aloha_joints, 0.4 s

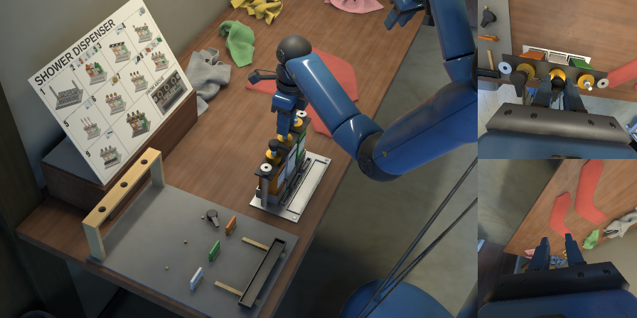R joints 39 -5 142 0 -112 0, 343 -435 1122, 33 -28 -90, 64 77 0, 32. L joints -33 23 84 0 -105 -147, 489 -52 991, 2 -1 -100, -1 -100 1, 27. Torso joints 816. Base. Camera 137 928 1910, 31 -63 -71, -89 -45 1
[-0.578, 0.394, 1.462, -0.001, -1.840, -2.573, 0.28, 0.688, -0.084, 2.475, -0.003, -1.948, 0.000, 0.34, 0.816, 0.000, 0.000, 0.000]

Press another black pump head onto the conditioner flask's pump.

[-0.577, 0.390, 1.439, 0.003, -1.829, -2.574, 0.00, 0.683, -0.074, 2.470, -0.006, -1.954, 0.002, 0.34, 0.814, 0.000, 0.000, 0.000]
